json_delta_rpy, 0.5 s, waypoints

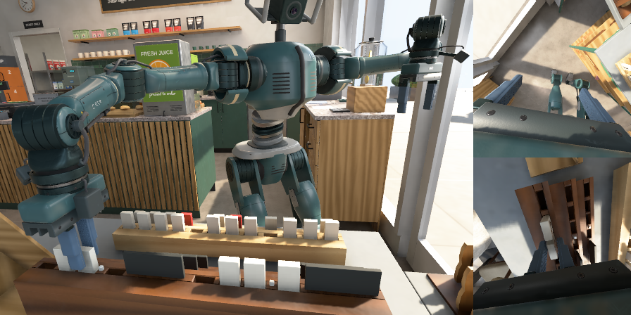R 421 -638 152, 0 0 -100, -83 56 0, 20. L 374 238 307, 0 0 -100, 0 -100 0, 110. Base. Camera 839 -545 414, -87 38 -30, 42 91 -5

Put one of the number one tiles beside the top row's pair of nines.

{"right": {"position": {"x": 0.6, "y": 0.2, "z": 16.1}, "rotation": {"roll": 0.1, "pitch": 0.0, "yaw": 0.0}, "grip": 0.23}, "left": {"position": {"x": 0.0, "y": 0.0, "z": 0.1}}, "base": {"forward": -0.2, "left": 0.0, "turn_left": 0.0}}
